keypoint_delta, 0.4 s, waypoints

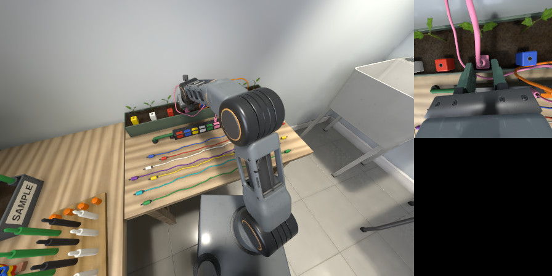R -104 475 575, -21 83 51, 92 -1 40, 32. Base. Head 1 53. Camera 603, 0 80 60, 100 0 0

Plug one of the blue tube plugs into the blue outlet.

R530403443487511454493537422 B500500500
